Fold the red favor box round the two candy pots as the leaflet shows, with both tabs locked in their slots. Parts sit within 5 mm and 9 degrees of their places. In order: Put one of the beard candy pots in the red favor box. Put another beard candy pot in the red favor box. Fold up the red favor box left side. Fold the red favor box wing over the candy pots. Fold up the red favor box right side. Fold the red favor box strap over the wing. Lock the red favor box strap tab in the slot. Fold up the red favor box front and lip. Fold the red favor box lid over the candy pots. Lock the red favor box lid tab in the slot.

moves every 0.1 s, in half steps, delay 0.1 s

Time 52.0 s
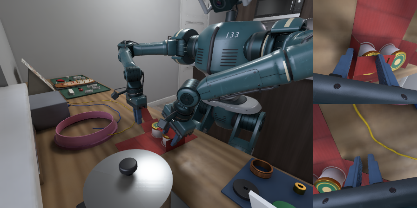C522 R477587401505600498447504584013e457513473 L507585367476590537449456574044e580505313

R518492471493500484500
R518494471490502485500
R512498479491502488500
hold
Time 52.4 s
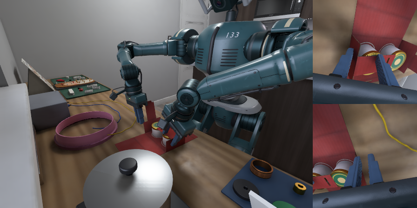C522 R480584395516598493448515584014e457514472 L507585367476590537449456574044e580505313

R489500514493500496500
R474500538485502491507
R472490546480502490500
R477474538481502493514
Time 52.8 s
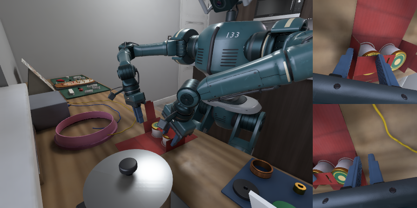C522 R478584398522597486450523583019e458515480 L507585367476590537449456574044e580505313

R483462532483502497500
R487460537482502499510
R499464544484500500500
R515472549487500502500
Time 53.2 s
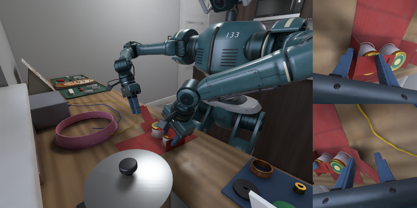C522 R474577407524593472452537579040e462514497 L507585367476590537449456574044e580505313

R526482542490500501500
R528494531
R518500516
R507500504
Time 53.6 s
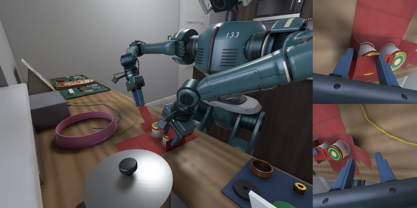C522 R479572416523591465451542576040e468513510 L507585367476590537449456574044e580505313

hold
R500500500500500500500
hold
R499502502500500500492
R495502504498500499500
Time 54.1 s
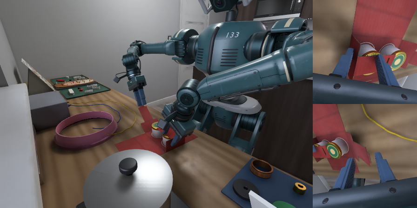C522 R480572416523591465451542576040e468513511 L507585367476590537449456574044e580505313

R490500508494500499500
R493506508494500499500
R500514500
R503512495500500500493
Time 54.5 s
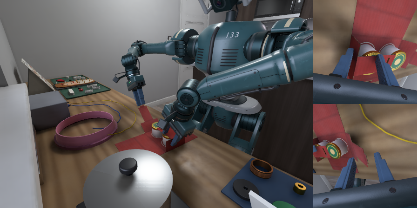C522 R479573418524589462452545575032e470513513 L507585367476590537449456574044e580505313

hold
R500502500500500500493
hold
R500500500501500498493
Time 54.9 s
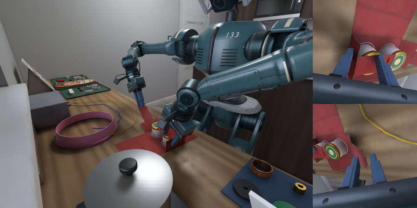C522 R479574417524589462452545575018e470514513 L507585367476590537449456574044e580505313

hold
R498500499500500500496
hold
R500500500500500500497
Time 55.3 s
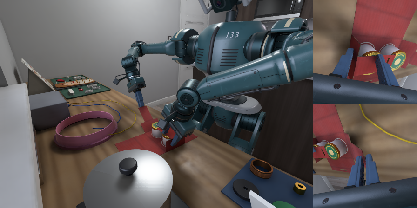C522 R479574417525589462452545575004e470514513 L507585367476590537449456574044e580505313

hold
hold
hold
hold
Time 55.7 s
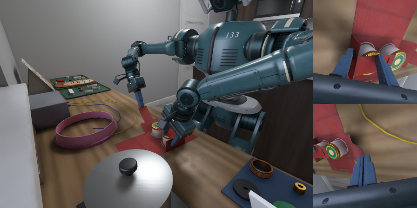C522 R479574417524589462452545575000e470514513 L507585367476590537449456574044e580505313

hold
R501502498515500509500e483492474
R501502498536500522500
R500500496547500531500
R500500496550500533500e454478386 Le496502502
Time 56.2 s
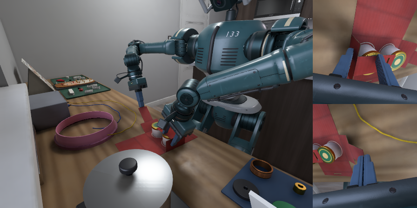C522 R479574417514596478448526581000e466512506 L507585367476590537449456574044e580505313

R499502497550500533500
R499502497550500533500
R500500496535500523500
R499500497515500509500
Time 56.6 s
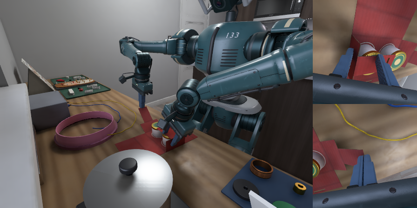C522 R480574417490599514447483583000e458508481 L507585367476590537449456574044e580504313

hold
hold
hold
R499500497500500500500
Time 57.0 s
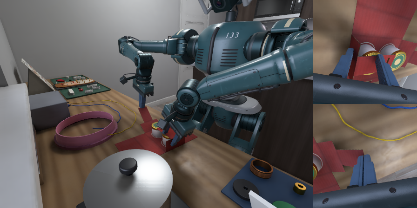C522 R480574417488598518447479582000e458508476 L507585367476590537449456574044e580504313

L502506501
hold
hold
R498508503517500510500
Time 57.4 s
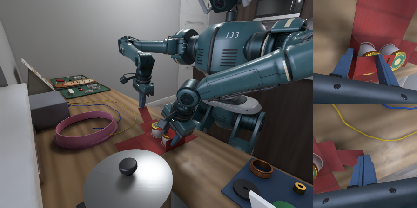C522 R480574416488598518447479582000e458508475 L507585367476590537449456574044e580504313

R496512507536500522500
R496514507543500526500e505490403
R498514508541500525500e516478397
R496512507539500524500e523472400
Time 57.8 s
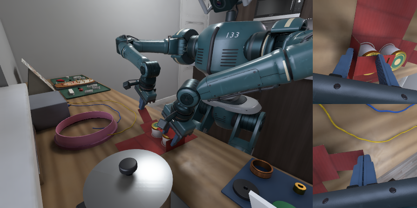C522 R479577418473587541453451573000e458507461 L507585367476590537449456574044e580504313

R497510505536500522500e527482409
R498506503529500518500e527486428
R499502502522500513500e525486443
hold
